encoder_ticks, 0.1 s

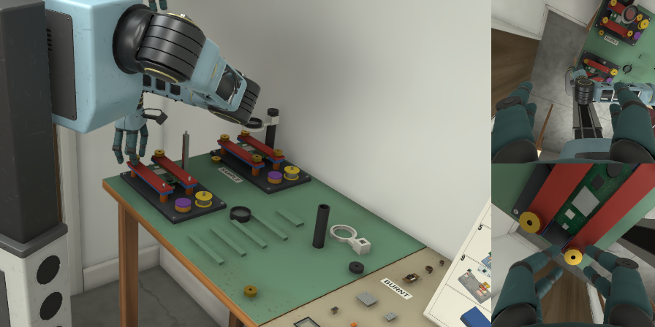R joints 56 5 -90 94 -124 89 69, 333 70 69, 0 0 -100, -94 -34 0, 33, tips 19 -25 131, 19 24 131, -19 24 131, -19 -24 131. L joints 128 36 -97 104 -57 97 -22, 397 108 438, 0 0 -100, 0 -100 0, 112, tips 19 66 131, 19 -66 131, -19 -66 131, -19 66 131. Torso joints 755. Base. Camera -737 -825 759, 79 42 -45, 50 -86 8
2684,2110,1028,3117,632,3065,2833,33,19,-25,131,19,24,131,-19,24,131,-19,-24,131,3500,2463,940,3234,1399,3156,1798,112,19,66,131,19,-66,131,-19,-66,131,-19,66,131,755,0,0,2048

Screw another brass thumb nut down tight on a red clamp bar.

2745,2116,969,3132,687,3018,2436,33,19,-25,131,19,24,131,-19,24,131,-19,-24,131,3500,2463,940,3234,1399,3156,1798,112,19,66,131,19,-66,131,-19,-66,131,-19,66,131,755,0,0,2048
